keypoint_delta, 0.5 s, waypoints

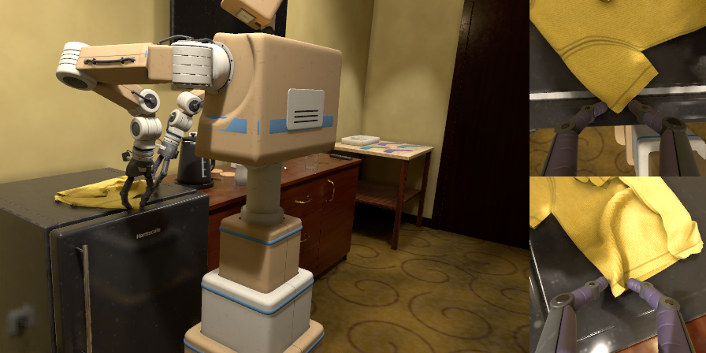R -374 358 1423, -34 91 -22, -54 0 84, 26, tips 0 -22 146, 0 21 147. L -366 370 1184, -17 98 11, 58 0 82, 30, tips 0 24 146, 0 -23 147. Base. Camera 1232, 1 22 98, 100 -5 0

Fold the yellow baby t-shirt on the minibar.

R500500500495500508505500493t500504500i500495500 L500502500494501492506501509t500494500i500504500 B500500500
